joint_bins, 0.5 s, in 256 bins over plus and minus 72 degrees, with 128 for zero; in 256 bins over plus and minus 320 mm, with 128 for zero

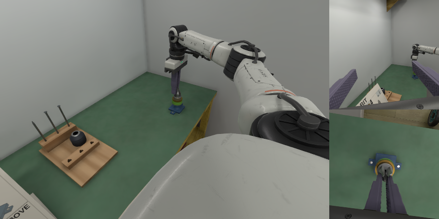R joints 82 74 -75 52 -96 93 157, 427 -664 107, 1 0 -100, -1 100 0, 10. L joints 38 48 20 128 -69 74 3, 381 177 472, 45 -89 -7, -88 -46 11, 128. Torso joints 373. Base. Head -58 38. Camera 116 -73 514, 42 -66 -62, -85 -53 0

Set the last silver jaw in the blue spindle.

126 128 128 128 129 126 128 52 128 128 128 128 128 128 128 255 128 128 128 128 128 128
